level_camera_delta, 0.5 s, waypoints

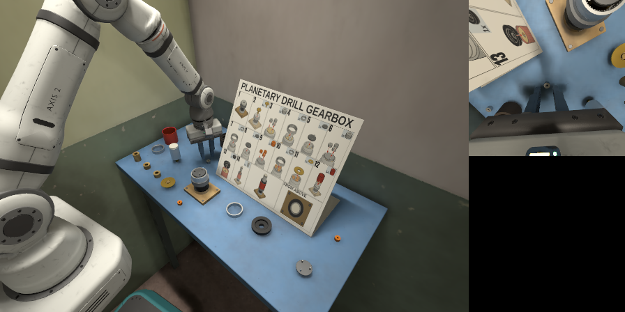R -114 552 696, 0 100 0, -92 1 -39, 24. Base. Camera 593, -2 63 78, 100 3 0

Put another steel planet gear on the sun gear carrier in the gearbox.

R501531500500498500500 B500500500
